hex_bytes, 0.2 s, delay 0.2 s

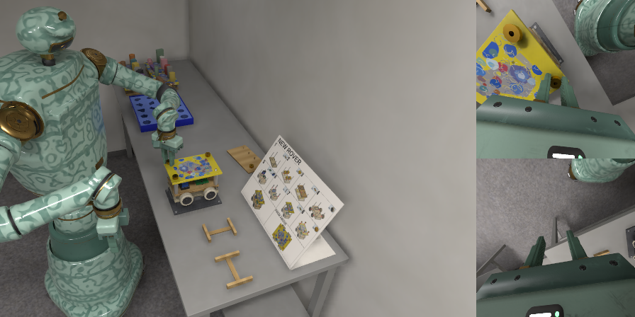R -294 786 646, 1 100 0, -14 0 99, 42. L -221 835 1088, 0 100 0, -89 0 46, 19. Base. Camera 1008, 4 59 80, 100 -6 0

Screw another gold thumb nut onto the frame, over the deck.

8008008008008008009DD80080080080080180BB94800800800
